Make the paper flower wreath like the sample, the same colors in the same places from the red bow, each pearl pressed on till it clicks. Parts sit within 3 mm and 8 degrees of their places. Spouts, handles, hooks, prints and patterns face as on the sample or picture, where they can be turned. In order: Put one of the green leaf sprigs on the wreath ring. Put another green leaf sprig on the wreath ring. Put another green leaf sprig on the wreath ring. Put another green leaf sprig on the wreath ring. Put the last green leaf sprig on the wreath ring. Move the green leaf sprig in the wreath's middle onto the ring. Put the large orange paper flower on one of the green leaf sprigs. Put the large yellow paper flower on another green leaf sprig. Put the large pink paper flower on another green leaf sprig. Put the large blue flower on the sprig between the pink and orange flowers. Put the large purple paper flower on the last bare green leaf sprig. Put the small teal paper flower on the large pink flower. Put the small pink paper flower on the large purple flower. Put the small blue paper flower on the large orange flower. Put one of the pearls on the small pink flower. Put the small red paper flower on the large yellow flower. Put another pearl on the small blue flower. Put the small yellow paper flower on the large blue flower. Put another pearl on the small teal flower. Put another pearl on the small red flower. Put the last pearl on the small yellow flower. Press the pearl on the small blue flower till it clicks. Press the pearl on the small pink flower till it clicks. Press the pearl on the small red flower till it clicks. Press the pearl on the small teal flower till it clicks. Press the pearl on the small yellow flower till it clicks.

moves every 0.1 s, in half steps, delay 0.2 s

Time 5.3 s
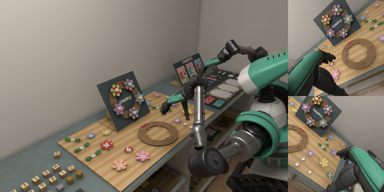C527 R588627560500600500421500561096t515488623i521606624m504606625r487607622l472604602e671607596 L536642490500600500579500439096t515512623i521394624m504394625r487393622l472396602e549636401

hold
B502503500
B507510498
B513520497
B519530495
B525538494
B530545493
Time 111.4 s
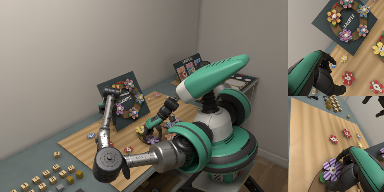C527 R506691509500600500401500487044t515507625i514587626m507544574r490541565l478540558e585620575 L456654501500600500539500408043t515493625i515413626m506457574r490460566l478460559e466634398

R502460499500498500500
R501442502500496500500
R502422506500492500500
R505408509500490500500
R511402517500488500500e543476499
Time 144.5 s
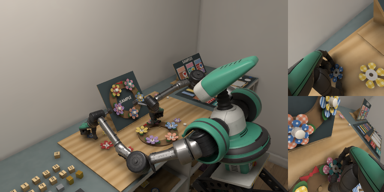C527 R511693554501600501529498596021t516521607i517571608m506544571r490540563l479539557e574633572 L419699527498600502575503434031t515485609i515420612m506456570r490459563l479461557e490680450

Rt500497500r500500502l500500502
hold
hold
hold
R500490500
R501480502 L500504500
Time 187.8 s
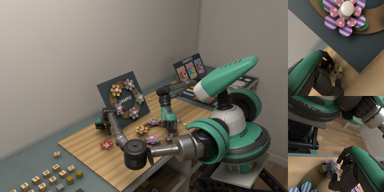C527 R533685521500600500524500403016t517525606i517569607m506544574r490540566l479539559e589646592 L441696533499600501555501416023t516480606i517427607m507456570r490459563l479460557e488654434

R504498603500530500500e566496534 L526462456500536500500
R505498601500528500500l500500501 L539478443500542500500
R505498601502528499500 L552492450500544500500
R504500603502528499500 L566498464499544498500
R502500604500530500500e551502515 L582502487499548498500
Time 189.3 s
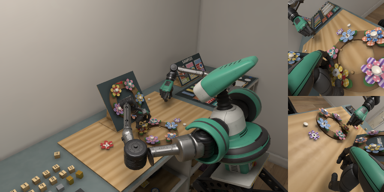C527 R536683608500600499443499418016t517525606i517569607m506544574r490540566l479539560e625648606 L501686533500600501427501432023t516480606i517427607m507456570r490459563l479460557e487654437

R502506601502528499500 L599502536500558497500
R501508600503528500500 L593500535500554500500e501500590
R502512594503528500500 L589498533500552500500e506496590
R502520576501522502500 L578498529500544500500e510498579
R501526556500518500500 L563502523500536500500e513500567
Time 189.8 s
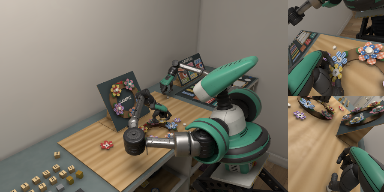C527 R537685635500600499423500436016t517525606i517569607m506544574r490540566l479539560e619648605 L527686543501600500402501478023t516480606i517427607m507456570r490459563l479460557e486654461

R498522533502512499500 L543500514502524499500
R499518514503508500500 L525500508502514499500
L511498504
L503498500500502500500
hold
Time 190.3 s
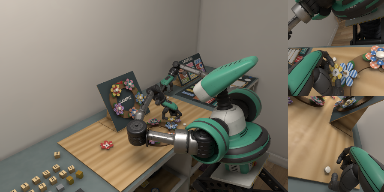C527 R537691644500600499417500445016t517525606i517569607m506544574r490540566l479539560e616650605 L537687547502600500400502499023t516480606i517427607m507456570r490459563l479460557e489655472

hold
L500500500
R502500499
hold
L500500500
hold
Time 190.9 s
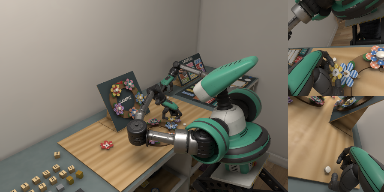C527 R537691644500600500417500445016t517525606i517569607m506544574r490540566l479539560e617650605 L537687547502600500400502499023t516480606i517427607m507456570r490459563l479460557e489655472

hold
L499506493
L499512486
L499514483500498500500
R499500498 L500514487
R502510496 L499514493
R506520492 L499512496
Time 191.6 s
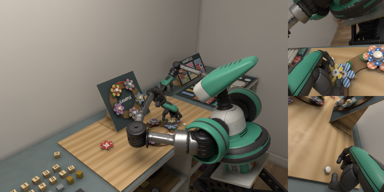C527 R537691644500600500417500445016t517525606i517569607m506544574r490540566l479539560e617650605 L537689545502600500400502499023t516480606i517427607m507456570r490459563l479460557e488656470

R508524491 L500510497
R506522492 L502508499
R503524495 L500510500
R502526499 L500510500
R500520500 L500510500
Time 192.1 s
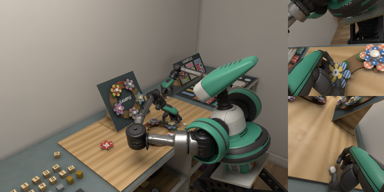C527 R538696642500600500417500445016t517525606i517569607m506544574r490540566l479539560e620652606 L537692544502600500400502498023t516480606i517427607m507456570r490459563l479460557e488658468

R500512500 L500508500
R500506500
hold
hold
Rt500502500i500498500 Li500501500
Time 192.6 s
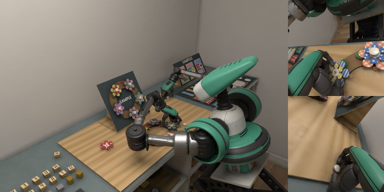C527 R538700642500600500417500445016t517525606i517568607m506544574r490540566l479539560e621655606 L537694544502600500400502498023t516480606i517427607m507456570r490459563l479460557e488659468

Rt501505500i501496500
Lt500501500i500499500
Ri501496501 Lt500502500i500499500
Ri500496501 Lt498503500i500498500
Rt500501500i500496500 Lt499503500i500497500
Rt500502500i500495500 Lt500502500
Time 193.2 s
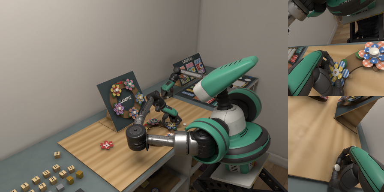C527 R538700642500600500417500445008t518530606i518563608m506544574r490540566l479539560e621655606 L537694544502600500400502498026t516482607i517426607m507456570r490459563l479460557e488659468

Rt500499500i500499500 Lm500500502r500500502l500500502
Rt500500499m500500498r500500498l500500498 Lm500500503
Rm500500497
Rt500502500i500498500r500500497l500500498 L500498500
R500494500t500502500m500500498l500501498e500490500 L500490500
